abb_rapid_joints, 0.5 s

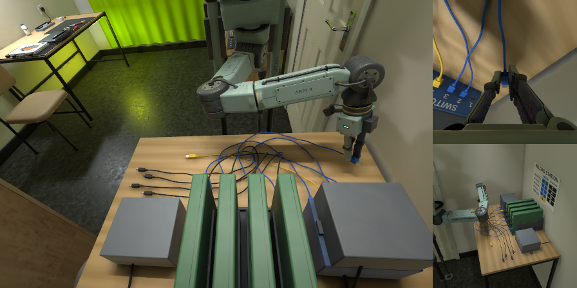R joints 31 93 -76 112 88 -92 48, 683 222 74, 21 14 -97, -55 83 0, 14. Torso joints 586. Camera 1054 -142 592, -67 -5 -74, 5 99 -11
MoveAbsJ [31.2,93.3,-76.0,112.4,87.5,-91.6,47.7], vmax, fine, tool0;
g_MoveTo 13.7;
Set_torso [586.1];

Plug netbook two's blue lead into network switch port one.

MoveAbsJ [25.8,95.9,-79.7,101.1,83.7,-94.2,71.2], vmax, fine, tool0;
g_MoveTo 0.0;
